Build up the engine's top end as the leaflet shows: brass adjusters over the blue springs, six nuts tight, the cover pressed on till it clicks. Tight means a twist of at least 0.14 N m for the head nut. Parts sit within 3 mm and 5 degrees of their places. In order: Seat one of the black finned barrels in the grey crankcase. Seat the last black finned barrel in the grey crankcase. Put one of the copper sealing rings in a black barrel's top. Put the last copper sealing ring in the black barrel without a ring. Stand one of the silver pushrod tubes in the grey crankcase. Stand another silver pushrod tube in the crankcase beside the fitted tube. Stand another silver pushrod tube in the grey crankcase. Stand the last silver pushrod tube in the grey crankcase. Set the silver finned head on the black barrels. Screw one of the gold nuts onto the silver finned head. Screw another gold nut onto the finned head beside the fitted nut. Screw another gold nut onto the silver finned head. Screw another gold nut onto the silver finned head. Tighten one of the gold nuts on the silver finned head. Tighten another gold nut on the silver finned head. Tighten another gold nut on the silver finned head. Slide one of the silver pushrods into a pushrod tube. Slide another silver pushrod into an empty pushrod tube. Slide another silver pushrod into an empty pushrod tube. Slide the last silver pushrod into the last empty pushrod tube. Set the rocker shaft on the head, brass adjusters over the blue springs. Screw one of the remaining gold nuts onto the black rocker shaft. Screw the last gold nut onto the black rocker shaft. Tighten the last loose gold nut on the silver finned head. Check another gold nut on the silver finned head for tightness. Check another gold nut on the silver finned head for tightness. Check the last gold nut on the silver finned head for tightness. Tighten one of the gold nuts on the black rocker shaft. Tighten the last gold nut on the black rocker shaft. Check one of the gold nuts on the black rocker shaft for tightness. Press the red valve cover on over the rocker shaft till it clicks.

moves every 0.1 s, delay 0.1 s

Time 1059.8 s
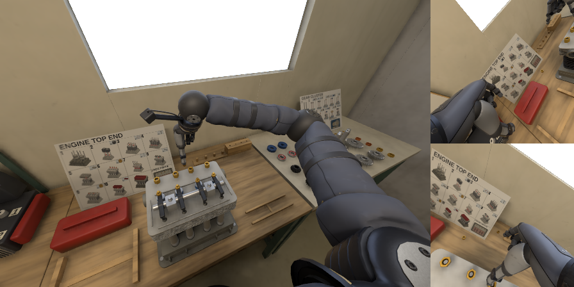C539 R471585345489598486463510592063t515494625i515600626m506544574r490540566l479539560e565555337 L375568289500600499497499400042t515493625i515413626m506457574r490460566l479461560e368551192 E477539

R494523525500499504500i500499499m500500501r500500501l500500501
R493523525500498504500t500504498i500497499e502511499
R493523525500498504500t500499499i500498500
R494522526501499504500t500502500i500490500m500500499r500500499l500500499
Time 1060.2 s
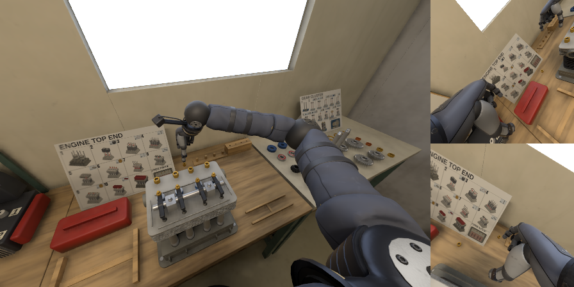C539 R467596357484597484460508591050t515503624i515593625m506544574r490540566l479539560e566561337 L375568288500600499497499400042t515493625i515413626m506457574r490460566l479461560e368551192 E477539

R494523525500499504500t500506500i500494500m500500499r500501500l501500500
R493524525500499504500t500505500i500495500m500499500r500501500
R493525525500498504500t500505500i500496500m500500501r500500501
R494526525500498504500t500504500i500495500
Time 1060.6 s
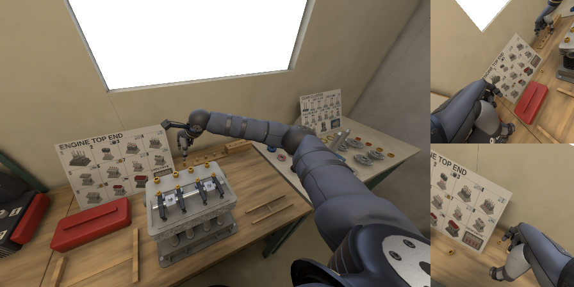C539 R464607368479596484457506590042t515507624i515585625m506543574r490541566l479539560e564567336 L375568289500600499497499400042t515493625i515413626m506457574r490460566l479461560e368552192 E477539

R494527525500499504500t500504500i500495500
R494528524501499504500t500504500i500495500
R494529523501499504500t500504500i500495500
R494530523500499504500t500509500i500495500e486512499
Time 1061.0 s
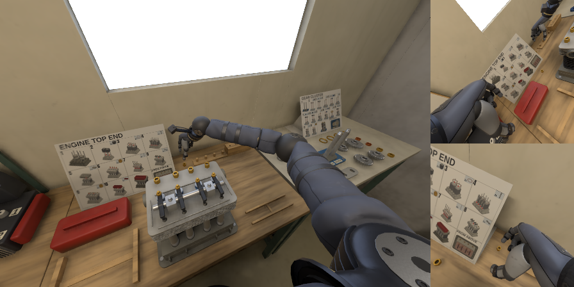C539 R461618379474595483455504589034t515512624i515579625m506544575r490540567l479539560e561574335 L375568288500600499497499400042t515493625i515413626m506457574r490460566l479461560e368552192 E477539

R494531523500499504500t500504500i500496500
R494531522500498503500t500504500i500495500
R495531521500498503500t500504500
R495529518500499503500i500497500
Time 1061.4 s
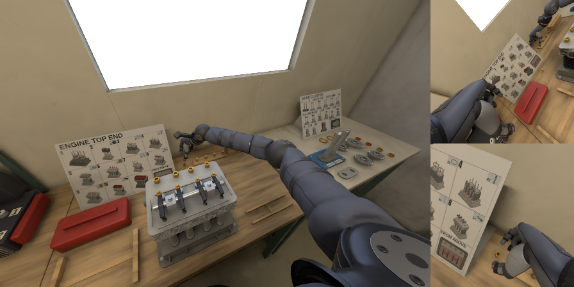C539 R459632388470594482452502588025t515518624i515573625m506544575r490540567l479539560e554580334 L375568288500600499497499400042t515493625i515413626m506457574r490460566l479461560e368551192 E477539

R497526511t500504500
R499520504t500504499i500495499m500500499r500500499l500500499
R500511501t499500500i500499500l499500500
Rt500503499i500497499
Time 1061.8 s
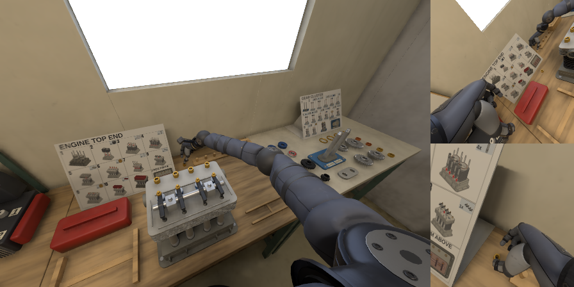C539 R457643394468593481451501587018t515523624i515569625m506544574r490540566l479539560e547585332 L375568288500600499497499400042t515493625i515413626m506457574r490460566l479461560e368551192 E477539

Rt500499500i500502500
Rt500500501l501500500
Rt500499501
hold
hold
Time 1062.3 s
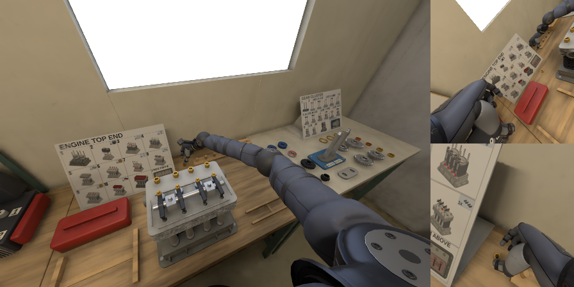C539 R457644394468593481451501587018t515523625i516570625m506544574r490540566l479539560e547586332 L375568289500600499497499400042t515493625i515413626m506457574r490460566l479461560e368551192 E477539

R501505499500506501500
R501511499501511501500
R501514498501511501500
R500513499500508501500
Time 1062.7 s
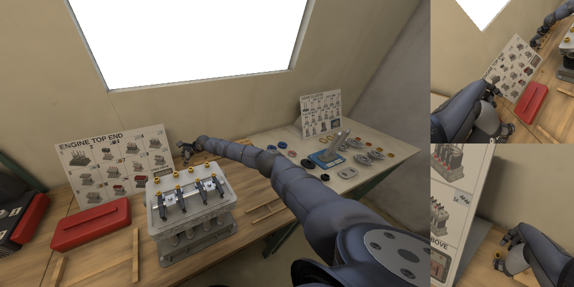C539 R457646394466593484458500591018t515523625i516570625m506544574r490540566l479539560e548587332 L375568289500600499497499400042t515493625i515413626m506457574r490460566l479461560e368551192 E477539

R501513499500505500500e497503499
R500511500
R500506501
hold
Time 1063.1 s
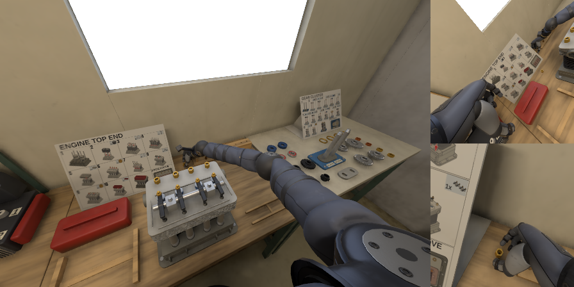C539 R457652394464593488466499594018t515523625i516570625m506544574r490540566l479539560e547589331 L375569289500600499497499400042t515493625i515413626m506457574r490460566l479461560e368551192 E477539

hold
Rt500505500i499498501
Rt500506500i499497501
Rt500506500i500495500m500500501
Rt500505500i501493500
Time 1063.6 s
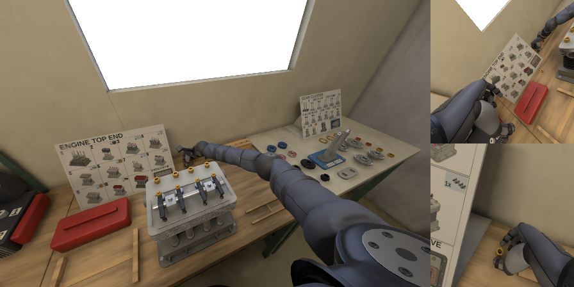C539 R457652394464593488466499594014t515527625i515569626m506544574r490540566l479539560e547589331 L375569289500600499497499400042t515493625i515413626m506457574r490460566l479461560e368552192 E477539

Rt500505500i501493500
Rt500505500i500494500
Rt500503500i500497500
Rt500505498i500494498m500500499
